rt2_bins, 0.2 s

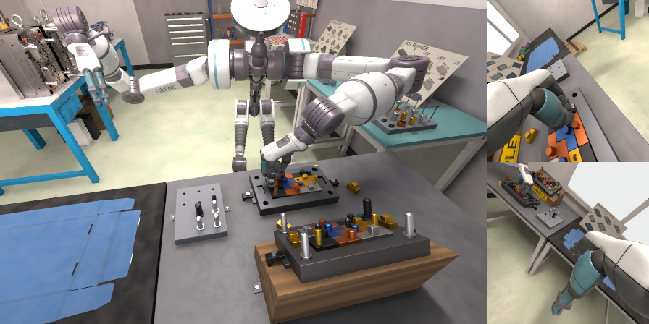R 480 -596 250, 1 0 -100, 90 44 0, 119, tips 21 -14 152, 30 130 154, 6 130 155. L 731 29 63, 0 -1 -100, -19 98 -1, 0, tips 21 -42 153, 24 -69 155, 9 -54 86. Base. Camera 1270 -65 573, -77 -1 -64, 0 100 -1

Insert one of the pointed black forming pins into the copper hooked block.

0 128 128 128 128 128 128 0 128 128 128 128 128 128 128 128 128 127 128 128 129 128 146 255 128 128 128 128 128 128 128 128 128 128 128 128
